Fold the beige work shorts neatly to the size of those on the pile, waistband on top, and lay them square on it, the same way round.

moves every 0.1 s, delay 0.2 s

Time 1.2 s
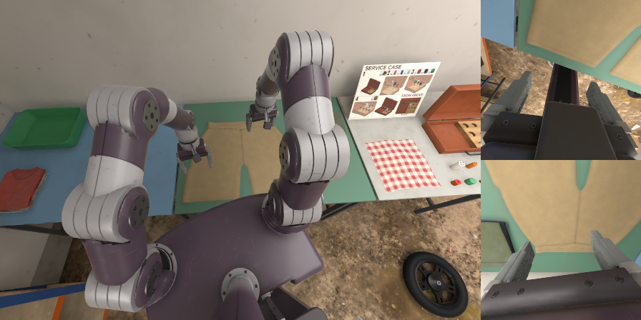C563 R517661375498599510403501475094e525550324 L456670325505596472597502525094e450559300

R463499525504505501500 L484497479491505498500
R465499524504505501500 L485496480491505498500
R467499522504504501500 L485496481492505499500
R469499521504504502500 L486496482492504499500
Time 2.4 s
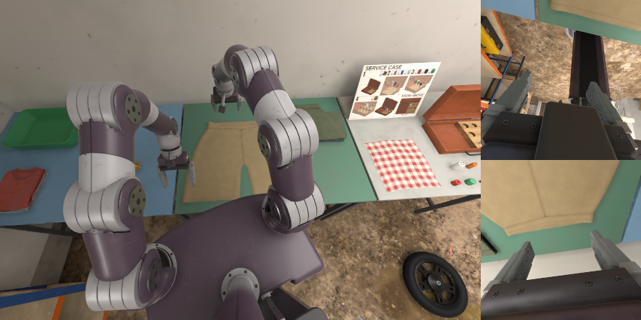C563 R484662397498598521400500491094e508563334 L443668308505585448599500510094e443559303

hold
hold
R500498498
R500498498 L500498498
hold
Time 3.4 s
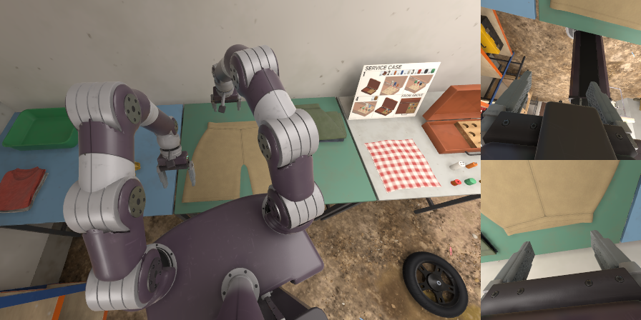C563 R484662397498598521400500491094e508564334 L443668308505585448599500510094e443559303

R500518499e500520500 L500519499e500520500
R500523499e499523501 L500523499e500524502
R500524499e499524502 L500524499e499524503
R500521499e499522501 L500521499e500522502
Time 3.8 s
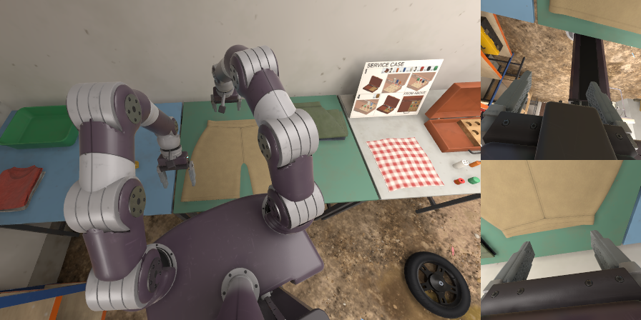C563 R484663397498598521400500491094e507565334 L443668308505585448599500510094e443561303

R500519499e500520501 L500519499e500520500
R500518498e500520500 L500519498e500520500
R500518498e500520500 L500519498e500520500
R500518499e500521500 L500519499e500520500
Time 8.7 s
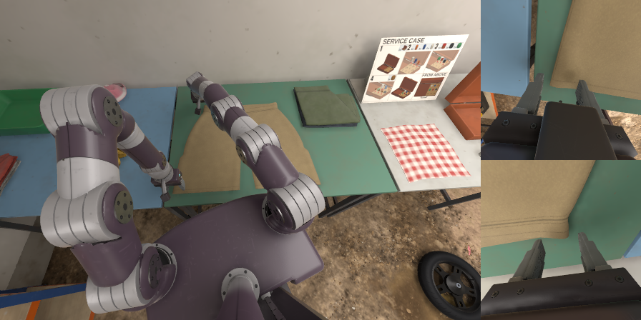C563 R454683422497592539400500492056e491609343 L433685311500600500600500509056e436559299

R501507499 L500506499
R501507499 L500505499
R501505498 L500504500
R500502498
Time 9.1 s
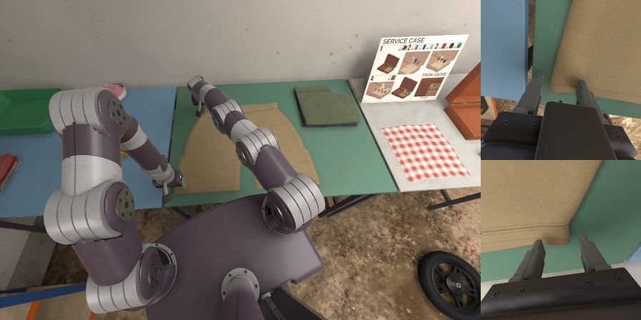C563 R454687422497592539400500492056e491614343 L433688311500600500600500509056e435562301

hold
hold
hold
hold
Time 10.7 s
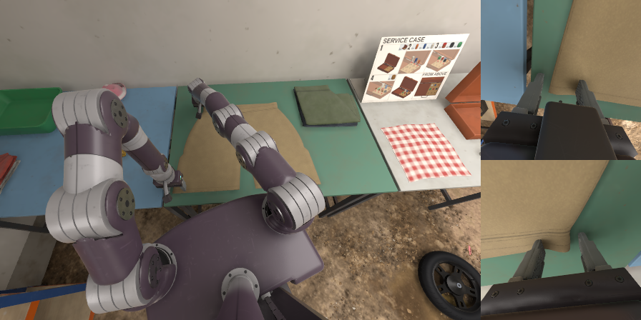C563 R454689422497592539400500492056e491616343 L433689311500600500600500509056e435562301

R504501498500500500486 L504502500499500500486
R505501499 L504502500
R505501499500500500490 L503502500500500500490
R505501499500500500490 L504502500500500500490
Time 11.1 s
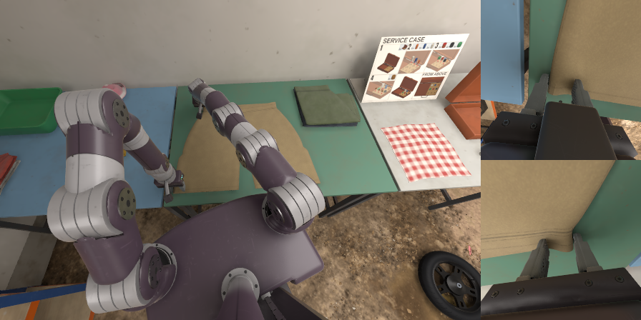C563 R455689422497592539400500492033e491614344 L434689312500600500600500509033e436562302

R505501499500500501494 L504502500500500500495
R505501499 L505502500
R505501499500500500493 L505502500500500500493
R506501499 L505502500
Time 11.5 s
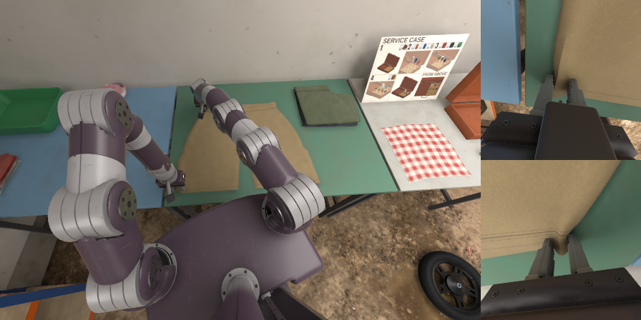C563 R457689422496592540400500492020e492610344 L436689312500600500600500509020e438562302

R505502499500500500493 L504502499500500500493
R505501499 L504502499
R506501499499500500495 L504502499500500500495
R506502499 L505502499
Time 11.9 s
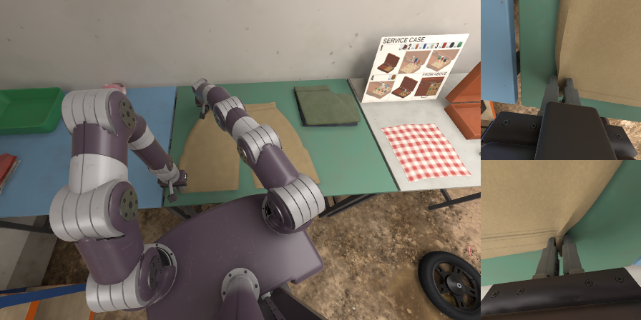C563 R458689422496592540400500492007e493608345 L438689312500600500600500509009e439562302

R505502499 L504502499
R505501499 L503502499
hold
L502502499
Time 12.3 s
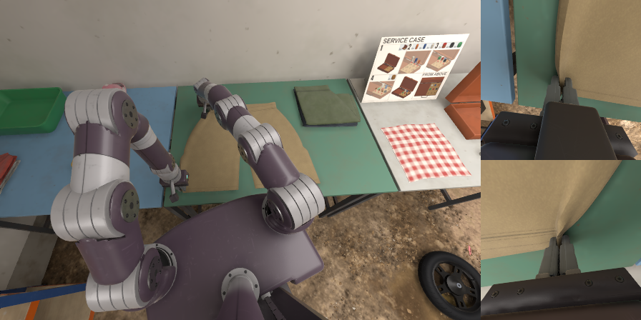C563 R460689422496592539400499492007e494607345 L439689312500600500600500509008e440562302

hold
hold
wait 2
R503498499 L504497499
R505495499501500499500 L508491499
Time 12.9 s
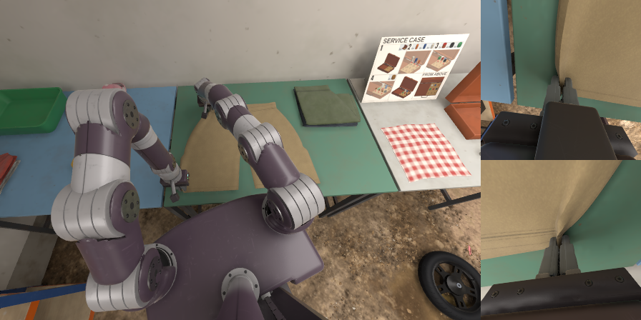C563 R460689422496592539400499492007e494607345 L439689312500600500600500509008e441562302

R507492499 L510486500
R506489499 L511483500499500501495
R507488499 L512481500
R507487500501500500500 L513481500500500500500
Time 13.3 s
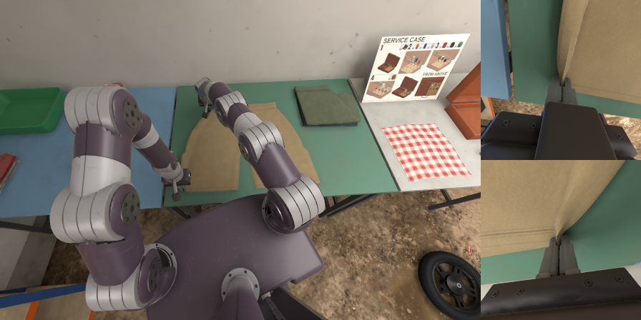C563 R462687422497592540400500492006e495602344 L443684312500600500600500509006e445557299

R508487500 L514480500
R509486500501500500500 L515478501
R510486499501500500500 L516477501
R510486499502500500500 L517477500
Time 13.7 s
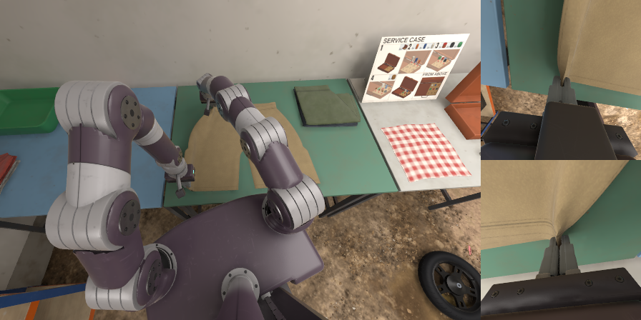C563 R465681423497591541400500492006e497595345 L449675313500600500600500509004e449550293

R510486499 L518477501
R511486500501500500500 L518477501
R511487500501500500500 L517476501
R511486500502500500500 L517477501
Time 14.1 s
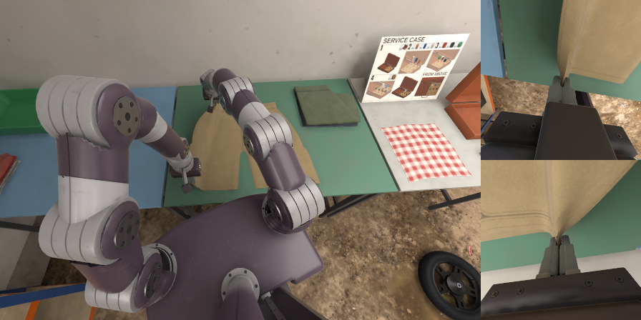C563 R469675423496590542400500491006e499588344 L456665314500600500600500509004e454542285

R511487499 L518477501
R511487500501500500500 L518477501
R511487500501500500500 L517478501
R510488499501500500500 L516479501500500500500
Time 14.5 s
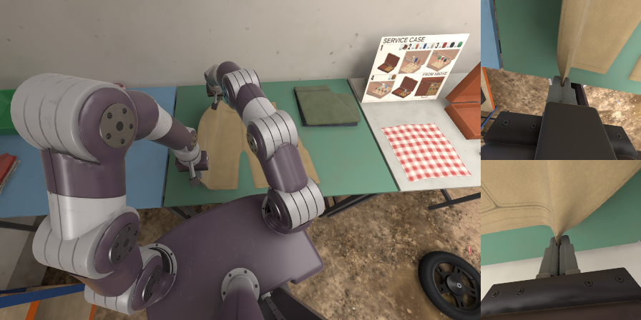C563 R475669423496589544400500491006e502581343 L465653315500600499600500509004e457537278

R509489499501500500495 L515480501
R509489500 L515481500
R509490500501500500500 L514483500
R508491500 L512485500
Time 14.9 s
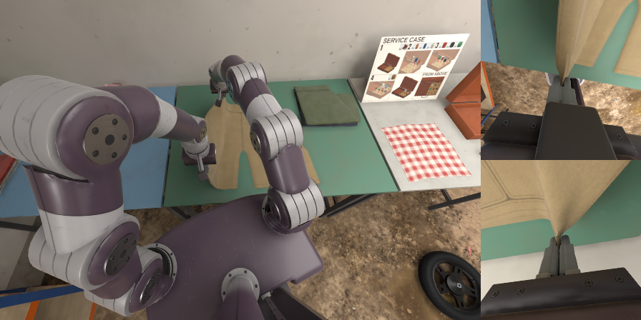C563 R479665424496589545400500491005e505577342 L472644316500600500600500509004e458534273

R507492499501501500500 L511486500
R506493499 L509488500
R504496499501500499500 L505493500
R501498499
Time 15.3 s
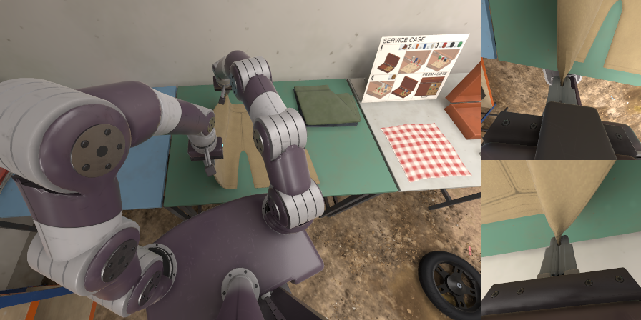C563 R482662424496588547400499492005e507574341 L477639316500600499600500509004e459532270

hold
hold
hold
hold
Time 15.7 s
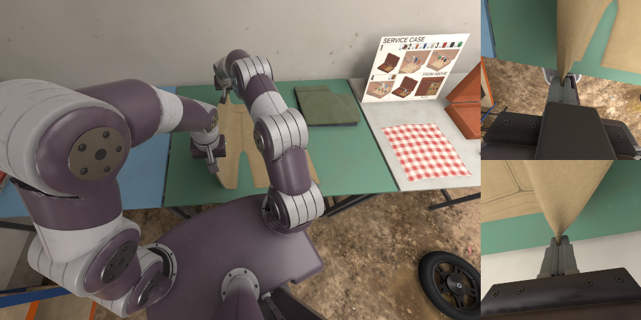C563 R483662424496588547400500492005e507573341 L478638317500600499600500509004e459532270

hold
R499498500
hold
hold
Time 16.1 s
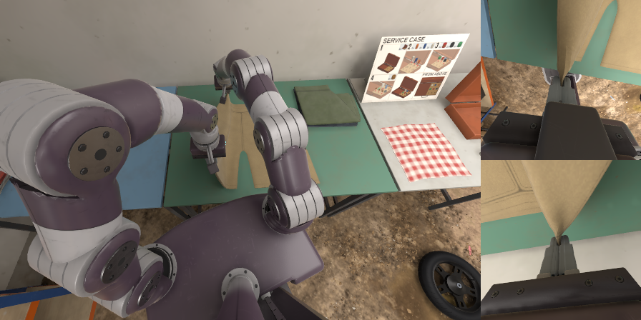C563 R483661424496588547400500492005e507574341 L478638317500600499600500509004e459532270

hold
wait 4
B499498500
B496488500
B491473500
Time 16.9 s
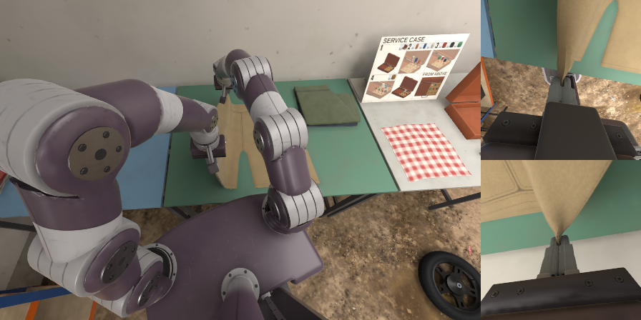C563 R483661424496588547400500492005e507574341 L478638317500600499600500509004e460532270

R504499499500500501500 B486460500
B484453500
B484453499
B486458499
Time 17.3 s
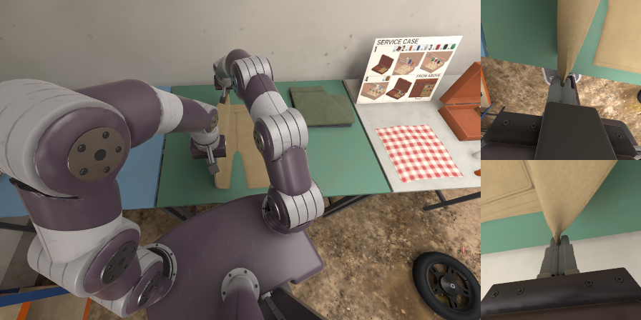C563 R483661424496588547400500492005e511573342 L479638316500600499600500509004e464532270

B490470500
B495486500
hold
hold
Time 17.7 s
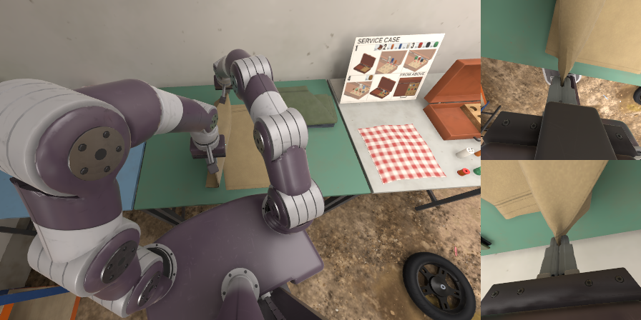C563 R481661424495588547400499491005e504574341 L476638316499600499600501509004e457532269

hold
hold
hold
hold
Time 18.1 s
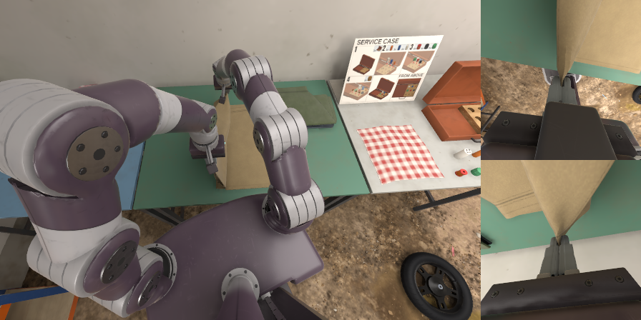C563 R483661424496588547400500492005e508574341 L478638317500600499600500509004e460533270

hold
hold
hold
hold
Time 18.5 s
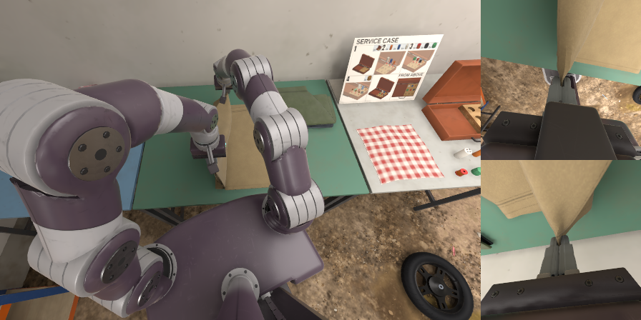C563 R482661424496588547400500492005e507573341 L478638317500600499600500509004e459532270

hold
hold
L498499499 B500499501
R499499499 B499497501
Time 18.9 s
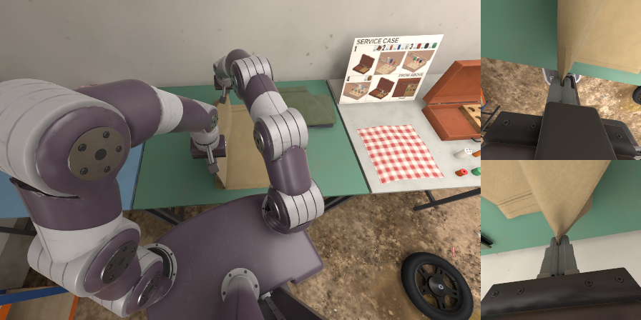C563 R482661424496588547400500492005e507573341 L478638316500600499600500509004e459532270

R499499499 L498499498 B499497502
R499498498500501500500 L498499498 B499496502
R498498498 L496499499500501500500 B498495502
R498499499 L495500499 B498495503
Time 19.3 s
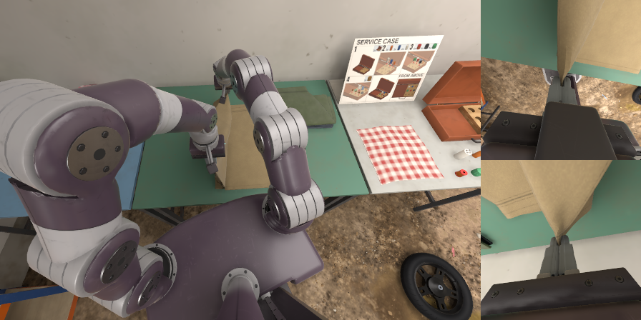C563 R482661424496588547400500492005e507574341 L477638316500600499600500509004e459532270

R498499499 L495499498 B498495504
R497498499501501500500 L494499498500501500500 B498493504
R497499498 L494499498 B498492504
R498499498500501500500 L495499499 B497492505
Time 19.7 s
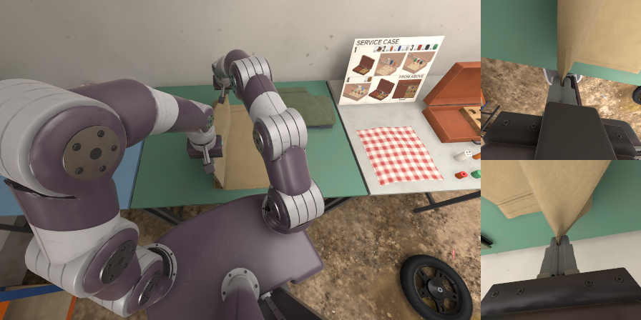C563 R481661424497588547400500493005e506574341 L475638316500600499600500507004e458532270

R498499499500501500500 L494499499500501500500 B497492505
R497498499500501500500 L492499498 B497491505
R496498499500502500500 L492499499500501501500 B497490506
R496499499 L492499499500501501500 B496489506
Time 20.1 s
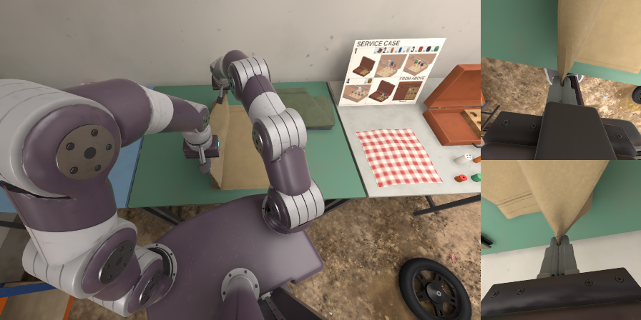C563 R480661424497588547400500494005e505574341 L472638316500600499600500506004e457532269

R497499498500501500500 L492499499500501500500 B496489506
R497499498 L492499499500502500500 B496488507
R496498498501502500500 L491499499 B496488507
R495499499 L490500499500501500500 B496487507
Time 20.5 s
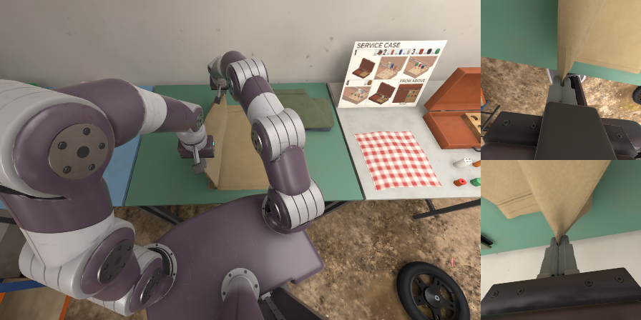C563 R479661423498588547400500496005e504575341 L469638316500600499600500504004e456531269

R495499499500501500500 L490500499500502500500 B496487508
R496499499500502500500 L490499499 B496486508
R496499498500502500500 L489499499500501500500 B496486508
R496498499500502500500 L489499499501502500500 B495486508
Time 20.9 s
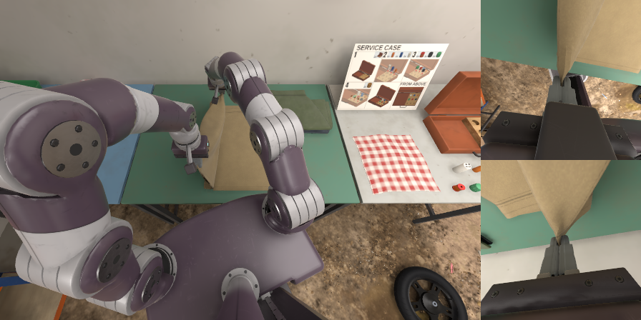C563 R476661423500588547400500499005e503576341 L464638316500600499600500501004e453531269

R495498499 L489499500501502501500 B495486508
R495499498501502500500 L489499499500501501500 B495485509
R495499499 L489499500500501500500 B495484509
R495499499500502500500 L489499500500502500500 B495484509
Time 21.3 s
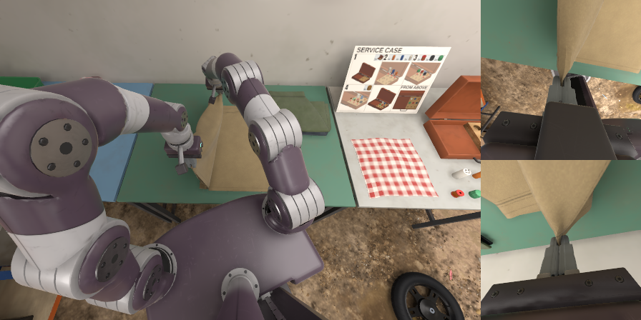C563 R474661423501588547400500501005e501577341 L459638317500600500600500499004e452531268

R495498499 L489499500500502500500 B495484509
R495499499500502500500 L488499500500502500500 B495484509
R495499499 L488499500500502501500 B495484509
R495498499500502500500 L488499500500502501500 B495484509
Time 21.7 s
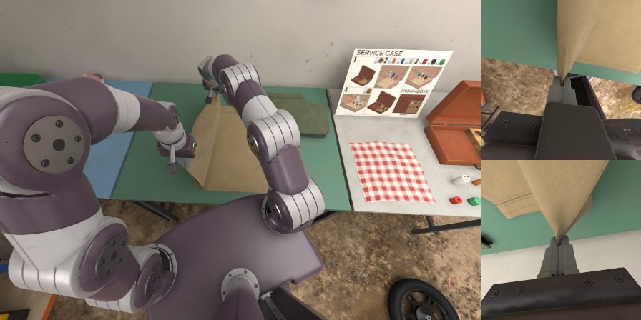C563 R472661423502588547400500505005e499578340 L454638317500600499600500496004e449531268

R495499499500502500500 L488499500 B494484509
R495499499501502500500 L488499500500502500500 B494484510
R495498499501502500500 L488499500 B495484510
R495498499500502500500 L488499501500502500500 B495484509
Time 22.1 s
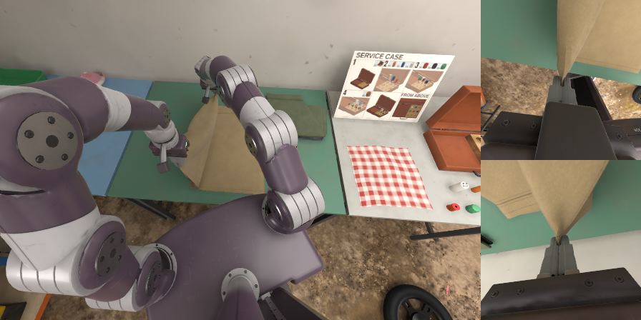C563 R470662423504588547400500507005e498580340 L449638317500600499600500494004e448531268

R495499500500502500500 L488499501 B495484509
R495499499 L489499501500501501500 B495484509
R495498499500502500500 L489499500500502501500 B495484509
R495499499 L489499500500502500500 B495485509
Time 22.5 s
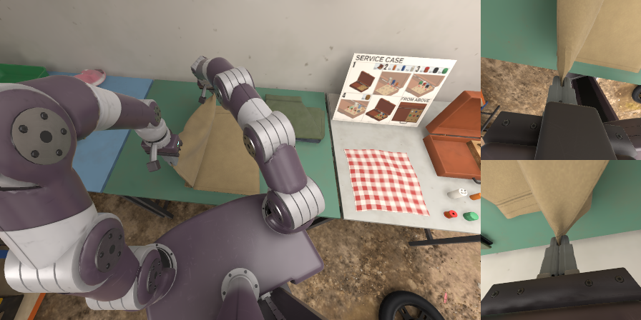C563 R467661423505588547400500510005e496581340 L443638318500600499600500490004e445531269

R495499499501502501500 L489499501501502500500 B495485509
R496499499501502500500 L489499501 B495485508
R496499499500502500500 L490499501500501500500 B495485508
R496499500 L490499501500502500500 B495486508
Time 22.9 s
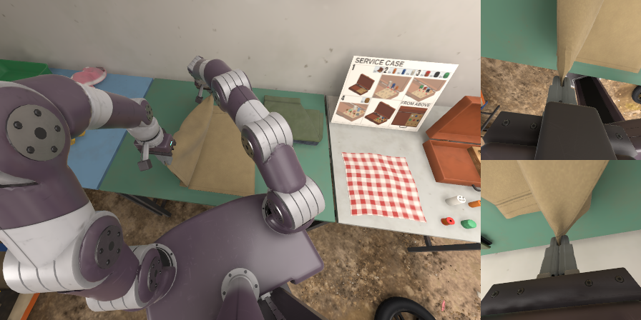C563 R465661423506588547401500513005e495583340 L438638319500600500599500488004e444531270

R496499500500501500500 L490500501 B495486508
R496498499500502500500 L490499501500501501500 B496487508
R496499499 L491499501500502500500 B496487508
R496499500501501500500 L491499501500502500500 B496488507
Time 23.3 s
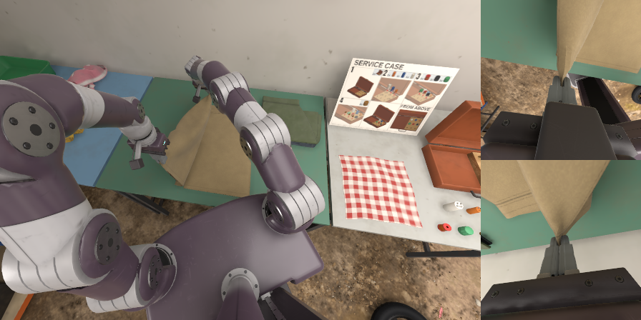C563 R463661423507588546401500516005e493586341 L433638320500600500599500485004e441532271

R496499499501502500500 L491499500 B496488507
R497498499 L492499500500501500500 B496488507
R497498499500501500500 L493499501500501500500 B496489506
R498499499500501500500 L493499501500501501500 B497490506
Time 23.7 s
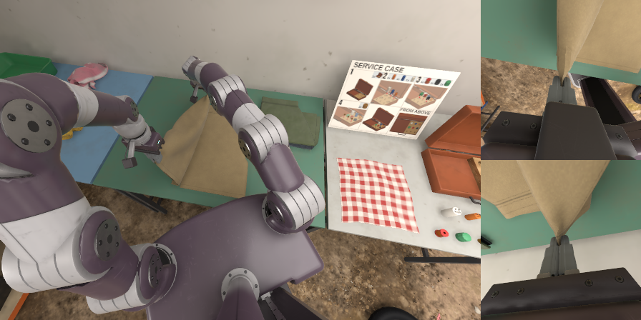C563 R461661423508588547402500517005e492587341 L430638320500600499599500483004e440532271

R497499500500501500500 L493499501500501501500 B497491506
R497499500500501500500 L493499501500501500500 B497491505
R498499499500501500500 L494499500 B497491505
R498498499 L495499500500501500500 B498492505
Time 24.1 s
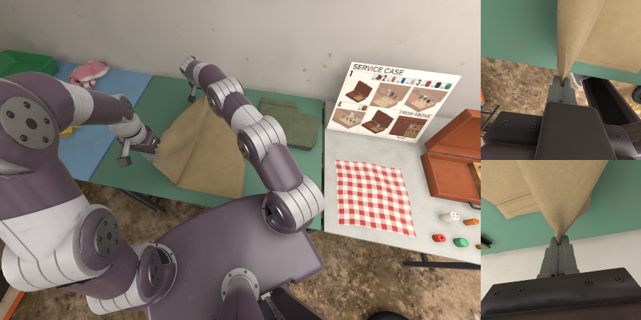C563 R460661423509588546402500519005e491590341 L426638321499600499598500481004e439533272

R498498499501501500500 L496499500 B498493504
R498499499 L496499500 B498494503
R499500499500501500500 L496499500500501500500 B498495503
R500499499 L497499500 B498495503
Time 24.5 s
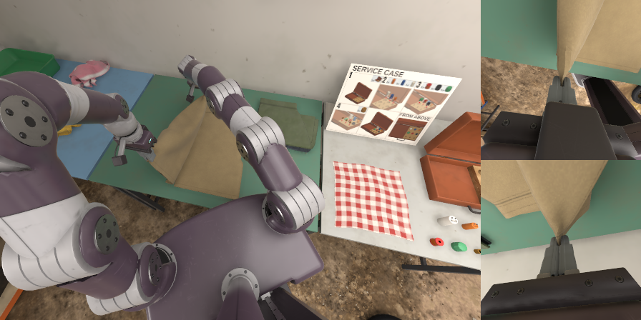C563 R459661424510588546402500520005e490591341 L424638322500600499598500480004e438533272

R499498499 L497499500 B498496502
B499497502
R500499499500501500500 L499499499 B499497502
hold
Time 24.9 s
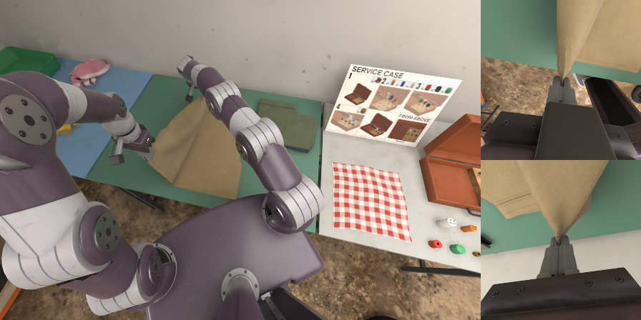C563 R458661424510588546402500521005e490592341 L422638322500600499598500479004e436533273

L500500499
L500499499
hold
L500499499
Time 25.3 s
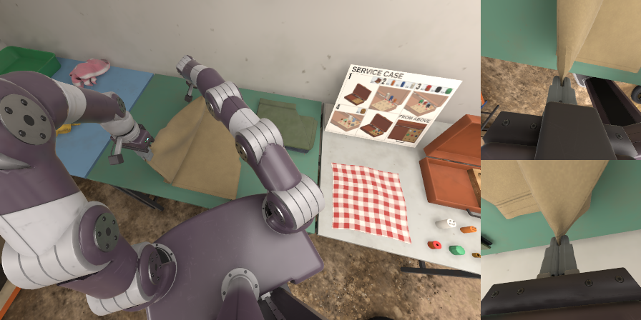C563 R458661424510588546402500522005e489592341 L422638322500600499598500479004e436534273

hold
hold
hold
hold
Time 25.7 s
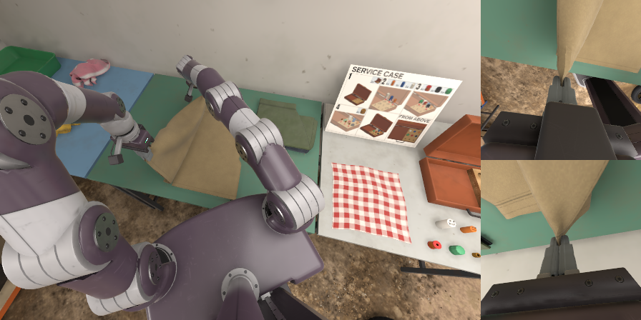C563 R458661424510588546402500522005e490592341 L422638322500600499598500479004e437534273

hold
hold
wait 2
R502499498500500501500 L506496498
R504499498500500503500 L513493496499500501500
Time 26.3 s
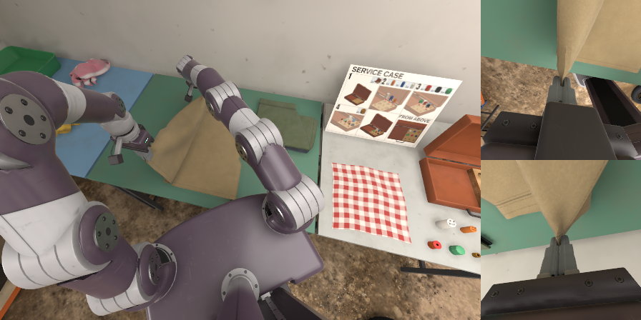C563 R458661424510588546402500522005e490592341 L422638322500600499598500479004e437534273

R506500498501500503500 L517492495498500502500
R506500497501499503500 L518493495
R505500497500499504500 L519494495499500501500
R505501498500500504500 L520494495498500502500
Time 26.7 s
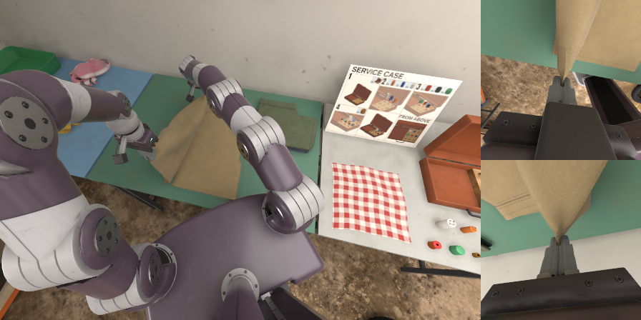C563 R460662423507588547402497521005e492588341 L428636321498600498598502479004e440532271

R507502498501500504500 L522495495498499502500
R507502497501499505500 L523497494498499502500
R507501497500499505500 L524498493498500502500
R507502498500500504500 L524499493498500502500
